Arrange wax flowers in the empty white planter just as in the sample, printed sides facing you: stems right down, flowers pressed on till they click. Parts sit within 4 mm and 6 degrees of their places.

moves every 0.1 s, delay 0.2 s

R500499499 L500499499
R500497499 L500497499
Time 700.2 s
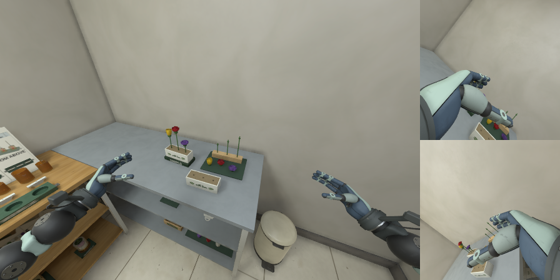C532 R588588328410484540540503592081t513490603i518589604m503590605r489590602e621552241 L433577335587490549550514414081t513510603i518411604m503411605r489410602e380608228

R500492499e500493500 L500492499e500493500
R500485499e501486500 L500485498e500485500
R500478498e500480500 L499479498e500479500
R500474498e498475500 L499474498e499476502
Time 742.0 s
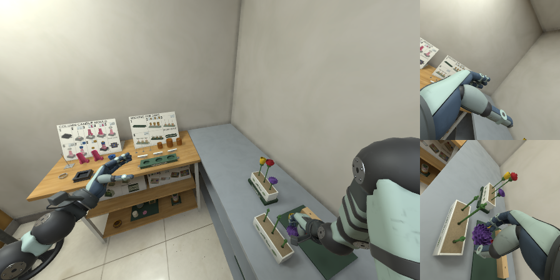C532 R580646320501600501514499599043t513510604i520566605m505565605r492535549e563533283 L434577335587490549550514414081t513510603i518411604m503411605r489410602e380608228

R501500499500500501500
hold
R501500499
R501505498
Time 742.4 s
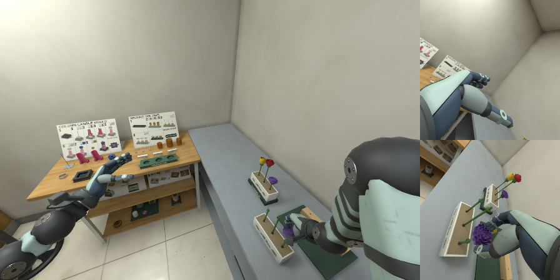C532 R578646320500600500514500599043t513510604i520566605m505565605r492535549e560533283 L434577335587490549550514414081t513510603i518411604m503411605r489410602e380608228

R502510498
R502513498
R502513498
R502513498
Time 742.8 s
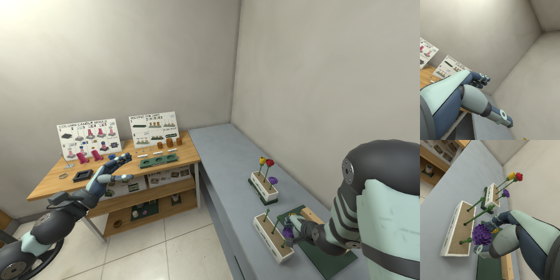C532 R578649320500600500514500599043t513510604i520566605m505565605r492535549e562535285 L433577335587490549550514414081t513510603i518411604m503411605r489410602e380608228

R502512499
R501507499
hold
hold
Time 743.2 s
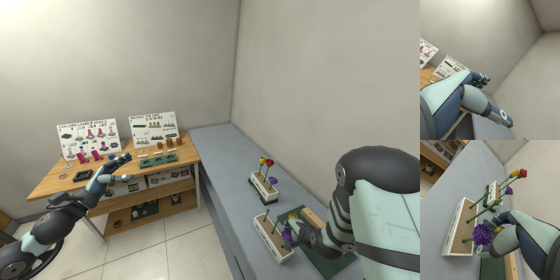C532 R578654320500600500514500599043t513510604i520566605m505565605r492535549e563539288 L433577335587490549550514414081t513510603i518411604m503411605r489410602e380608228

hold
R501499499
hold
R502499499
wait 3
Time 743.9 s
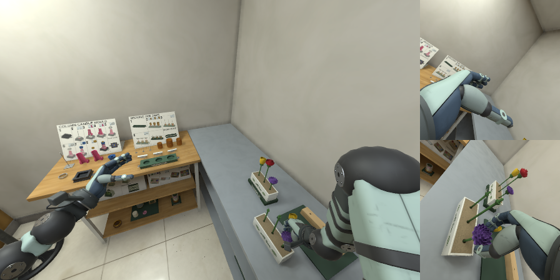C532 R578655320500600500514500599043t513510604i520566605m505565605r492535549e564540288 L433577335587490549550514414081t513510603i518411604m503411605r489410602e380608228

R501501499t500517498i500491499m500492498
R501503499t501531493i499485497m500486496
R500505499t503540487i499480495m499481493r500501500
R501506499t503537488m499484494r500501499
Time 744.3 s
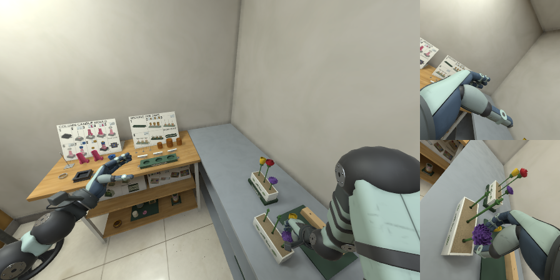C532 R579655320500600500514500599043t513510604i520566605m505565605r492535549e564540288 L433577335587490549550514414081t513510603i518411604m503411605r489410602e380608228

R501508498i498481495m500483494e497509506
R501511498t505535487e497511507
R501513498e499511507
R502501501t505533489i498484496m499485495e499499500
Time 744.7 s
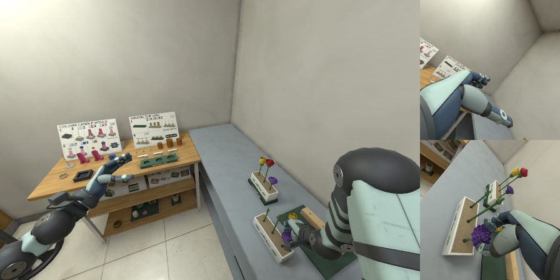C532 R579655320500600500514500599034t511515604i520562605m505561604r492536548e564541290 L434577335587490549550514414081t513510603i518411604m503411605r489410602e380608229

R502500501t504528493i498487498m499488497
hold
hold
Rt504530492i499487497r500500501
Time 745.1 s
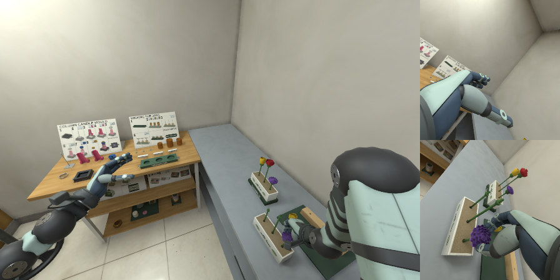C532 R579655320500600500514500599034t511514604i520561605m505560604r492536548e563541289 L434577335587490549550514414081t513510603i518411604m503411605r489410602e380608229

hold
Rt502520496i499491498m500492497
R501501499t500505500i499498500m500498500r500500499
R500500499t500499500i499500500m500501500r500500499
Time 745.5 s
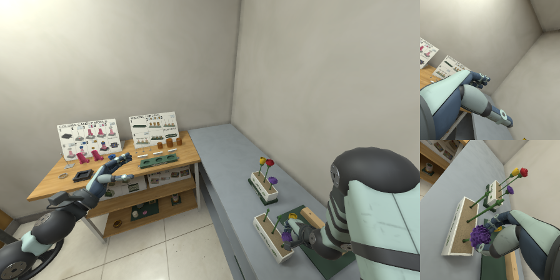C532 R579655320500600500514500599034t511514604i521561605m505560605r492536548e563541289 L434577335587490549550514414081t513510603i518411604m503411605r489410602e380608228

R500500499i500501500
R500499499t501500500i500501500m500501500
R501496499t501500500i500502500m500501500
R501493499t501497500i500504500m500504500
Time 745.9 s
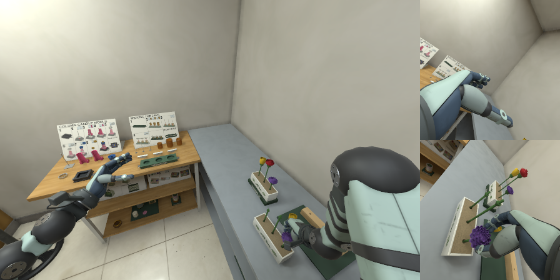C532 R578655320500600500514500599037t510511605i520562606m505561605r492536548e562540289 L434577335587490549550514414081t513510603i518411604m503411605r489410602e380608228

R501490499t501496500i500506500m500506500r500499503
R501490498t501498500i500504500r500498505
R501494498t501501500r500498505
Rr500499505
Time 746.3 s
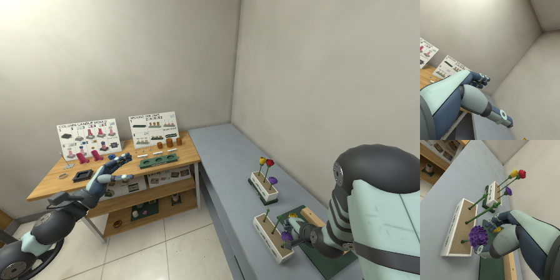C532 R578652320500600500514500599044t511509604i520566606m505565605r492536548e562538287 L433577335587490549550514414081t513510603i518411604m503411605r489410602e380608228

Rt501502500
hold
hold
Rt500501500
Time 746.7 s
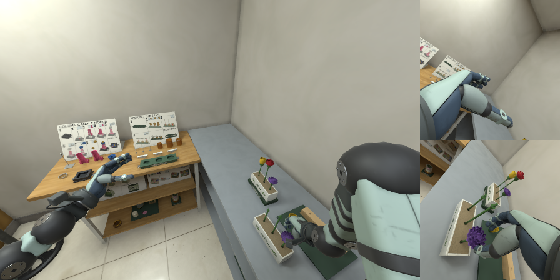C532 R578650320500600500514500599045t512510604i520568606m505567605r492534554e561537287 L433577335587490549550514414081t513510603i518411604m503411605r489410602e380608228

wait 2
Rt500502500i500497500m500497500
Rt500506500i500494500m500494500
Rt500509500i500491500m500491500
Rt500511500i500489500m500490500
Rt500511500i500494500m500495500
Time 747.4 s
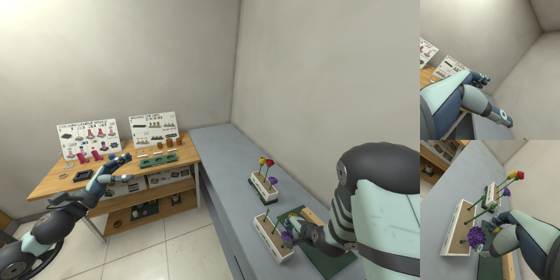C532 R578651320500600500514500599037t513514605i520564606m505564605r492534555e561537286 L433577335587490549550514414081t513510603i518411604m503411605r489410602e380608228

Rt500504500i500494500m500495500
Rt500504500m500496500
Rt500504499i499495499m500496499
Rt500499500i500499500m500499500
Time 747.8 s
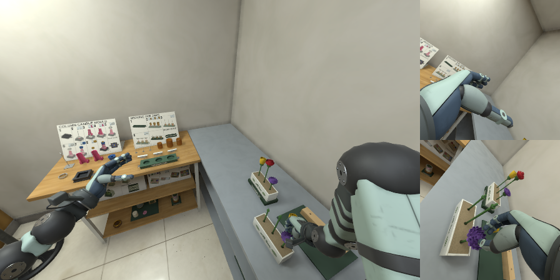C532 R578651320500600500514500599019t513524605i520555606m505555605r492534555e561537286 L433577335587490549550514414081t513510603i518411604m503411605r489410602e380608228

Rt500501500
R500500498m500500501
R498501497m500499500
R497502496m500499500
R498503497
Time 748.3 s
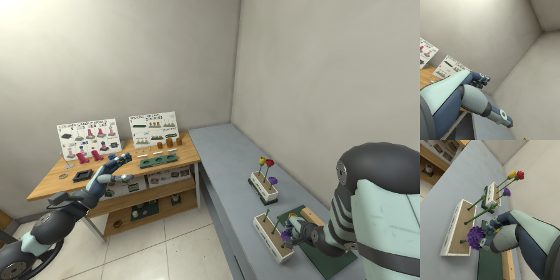C532 R578651320500600500514500599015t513525604i520553606m505553605r492534555e561537286 L433577335587490549550514414081t513510603i518411604m503411605r489410602e380608228

R500504498
R501505498
R502506497
R501506497
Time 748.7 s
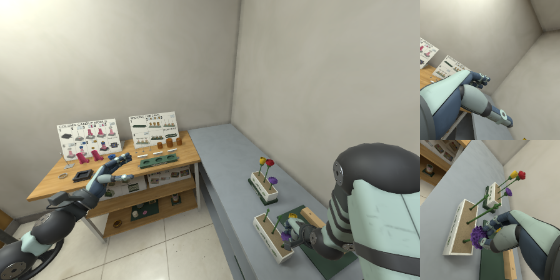C532 R577652319500600500514500599014t513526604i520553606m505553605r492534555e561538287 L433577335587490549550514414081t513510603i518411604m503411605r489410602e380608228

R501508496
R501510496499500500500m500502501
R501512495m500502502
R502513495
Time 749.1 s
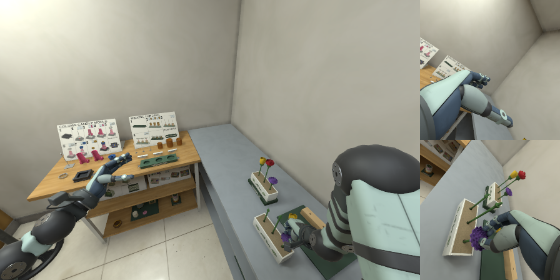C532 R578653319500600501514499599014t513526604i520553606m505551604r492534555e562539288 L434577335587490549550514414081t513510603i518411604m503411605r489410602e380608228

R502500500499500500500m500502503
R502500500m500503503
hold
hold
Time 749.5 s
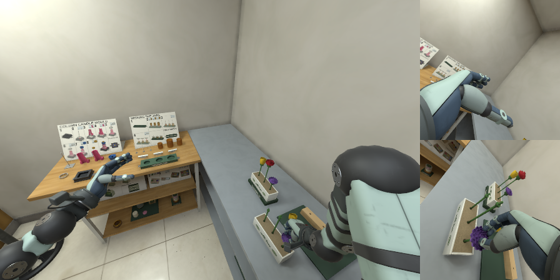C532 R578653319501600501514499599014t513526604i520553606m505553605r492534555e562539289 L434577335587490549550514414081t513510603i518411604m503411605r489410602e381608229

hold
hold
hold
Rm500501501
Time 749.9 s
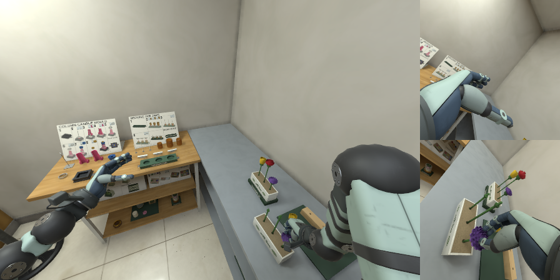C532 R578653319501600501514499599015t513526604i520553606m505553606r492534555e561539288 L433577335587490549550514414081t513510603i518411604m503411605r489410602e380608228

R501501498499500501500t500498500i500502500m500503501
R501500497t500493500i500505500m500508501
R501496498t500490500i500508500m500512500
R501487499t500489500i500510500m500516499
R505481504501500500500t500489500i500511500m500512499
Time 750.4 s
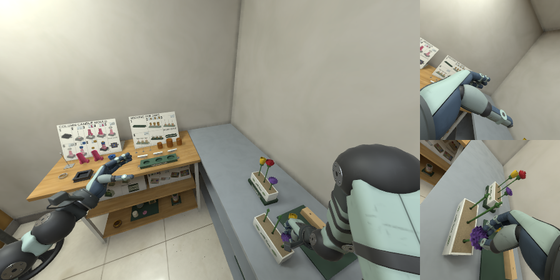C532 R578653319500600500514500599019t513524604i520555606m505555606r492534555e562538288 L434577335587490549550514414081t513510603i518411604m503411605r489410602e380608228

R516482517504501499500t500489500i500512500m500509500
R528490531508503497500t500489500i500511500m500507500
R537502539511504496500t500492500
R539513542511505496500
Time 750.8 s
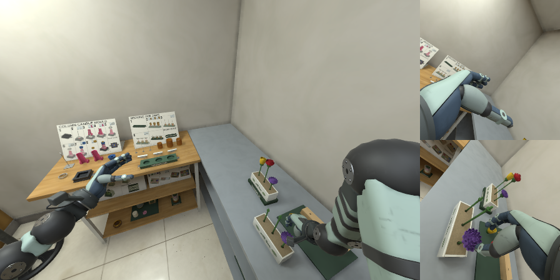C532 R580647322501600503514497599046t513511605i520568606m505571605r492534555e562534285 L433577335587490549550514414081t513510603i518411604m503411605r489410602e380608228

R540519543505506499500
R537523541497506501500
R532529535491505503500
R524531526489504504500
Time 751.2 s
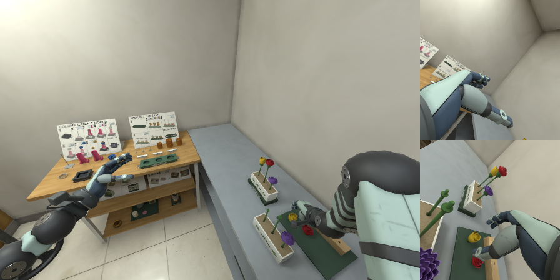C532 R595650340505599514521485597060t512503605i520575606m505576605r492534555e569544290 L433577335587490549550514414081t513510603i518411604m503411605r489410602e380608228

R515529515492502503500
R507523506497501502500
R502512500
hold
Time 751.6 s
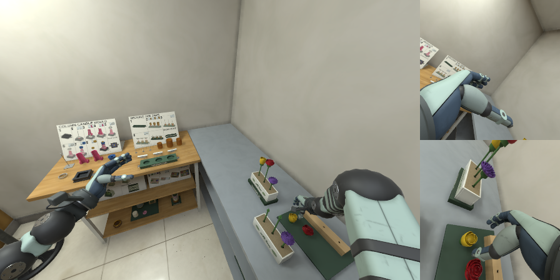C532 R605663352501600501526499597060t512503605i520575606m505576605r492534555e575559295 L433577335587490549550514414081t513510603i518411604m503411605r489410602e380608227

R500499499500500499500
hold
hold
hold
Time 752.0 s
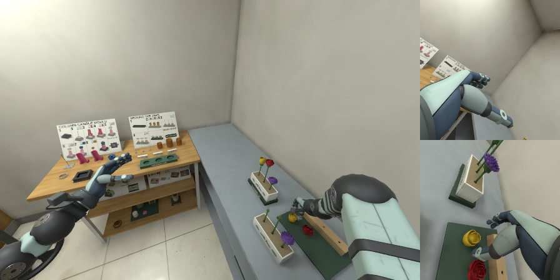C532 R605666353500600500527500596060t512503605i520575606m505576605r492534555e576562295 L433577335587490549550514414081t513510603i518411604m503411605r489410602e380608228

R499506500i500501500m500499500
R498513500t500504500i500498500m500496500
R498518500i500497500m500495500
R499518500t500505500m500495500
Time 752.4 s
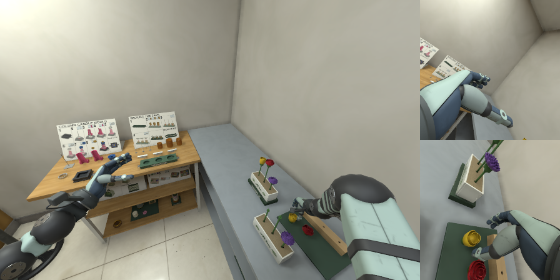C532 R605667353500600500527500596060t512503605i520575606m505576605r492534555e576563296 L433577335587490549550514414081t513510603i518411604m503411605r489410602e380608228

R500518499t500504500i500497500m500495500
R501516499t500504500i500497500
R501509499t500503500i500497500
Rt500499500i500500499
